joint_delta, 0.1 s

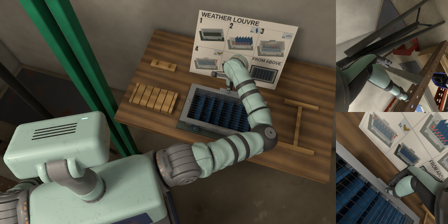R joints 1 74 7 92 94 -102 69, 360 -570 949, -35 18 -92, 72 -57 -39, 0, tips 13 33 104, 17 42 104, 6 44 105. L joints 32 18 -64 78 64 -152 108, 342 206 738, -46 74 -49, -87 -27 40, 81, tips 13 10 103, 18 -89 104, 3 -90 105. Torso joints 303. Base. Camera -167 -179 1968, 44 -9 -89, -28 -96 -5

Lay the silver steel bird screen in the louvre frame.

R508499491492505495498500t504529484i499484491m498491495 L500500500500500501500500t500500500i500500500m500500500 B500500500
